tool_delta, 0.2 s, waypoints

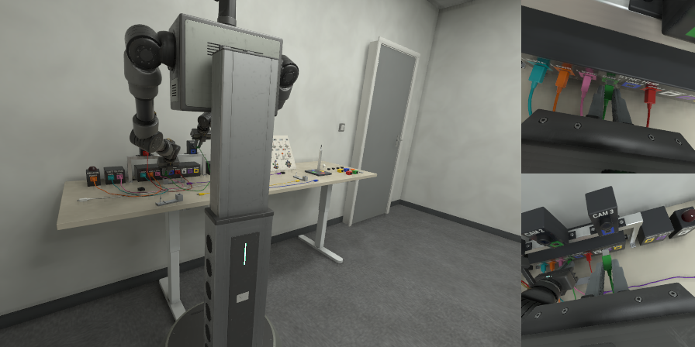R -367 210 1482, -36 78 51, 82 0 57, 15. L -546 378 1443, -36 78 51, 82 0 57, 15. Base. Camera 429, 1 23 97, 100 -6 0

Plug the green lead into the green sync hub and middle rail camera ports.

R501500500499500501485 L515499511500500500485 B500500500
